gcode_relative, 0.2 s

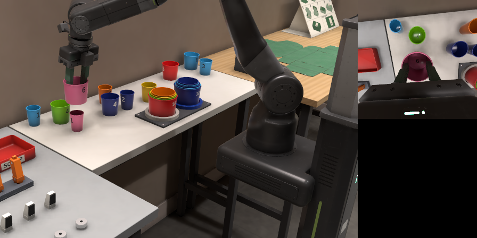R 550 336 956, 16 1 -99, 0 -100 0, 44. Base. Camera -489 1200 1478, 54 -72 -42, -78 -62 6

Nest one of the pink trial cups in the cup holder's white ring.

G91 G1 X-18.5 Y-42.0 Z4.5 A0.0 B0.0 C0.0 S47.3
